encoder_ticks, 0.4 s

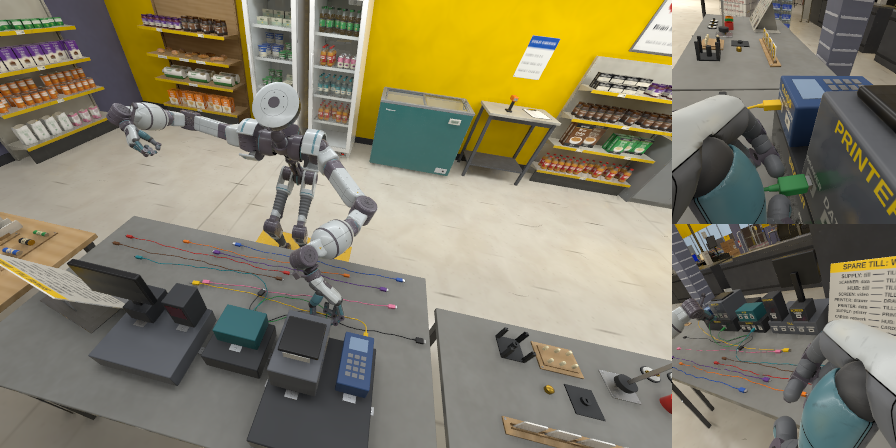R joints 132 109 -75 106 145 -80 5, 445 -520 344, -21 74 -65, 96 26 0, 8, tips 24 38 133, 26 78 136, 9 55 93. L joints 109 46 -68 77 26 -89 131, 994 477 115, 61 3 -80, 4 -100 0, 9, tips 21 -37 132, 26 -78 135, 9 -56 79. Torso joints 291. Base. Camera 1443 536 1013, -74 -10 -67, -20 98 9
3554,3290,1192,3260,3696,1140,2110,8,24,38,133,26,78,136,9,55,93,3290,2566,1280,2922,2346,1040,3535,9,21,-37,132,26,-78,135,9,-56,79,291,0,0,2048

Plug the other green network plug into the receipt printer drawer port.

3553,3290,1192,3260,3695,1140,2110,8,24,38,133,26,78,136,9,55,93,3271,2602,1273,2986,2323,1060,3590,10,23,-37,133,26,-80,135,9,-55,88,292,0,0,2048
